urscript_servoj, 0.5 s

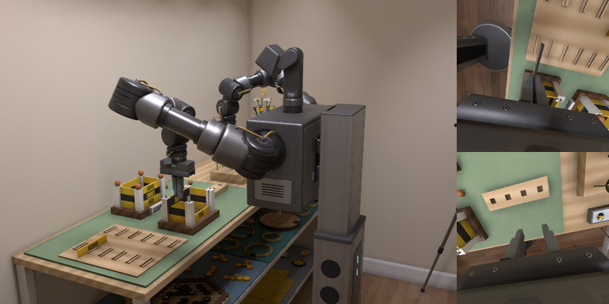R joints 127 46 -123 120 -73 18 -20, 455 -335 190, 0 0 -100, -1 -100 0, 37. L joints 118 21 -107 130 -68 16 108, 401 143 176, 0 1 -100, 100 0 0, 3. Torso joints 688. Base. Camera -464 1445 727, 44 -86 -25, -89 -45 -2
servoj([2.2114, 0.8055, -2.1535, 2.0958, -1.2751, 0.3205, -0.3556]) # right
rq_move(168) # right
servoj([2.0562, 0.3714, -1.8749, 2.2670, -1.1955, 0.2724, 1.8784]) # left
rq_move(248) # left
set_torso([0.688])
set_base([0.000, 0.000, 0.0000])

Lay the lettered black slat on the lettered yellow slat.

servoj([2.2116, 0.8046, -2.1527, 2.0963, -1.2748, 0.3211, -0.3539]) # right
servoj([2.0229, 0.0529, -1.8150, 2.0293, -1.1735, 0.3080, 1.9840]) # left
rq_move(255) # left
set_base([0.000, 0.000, 0.0004])
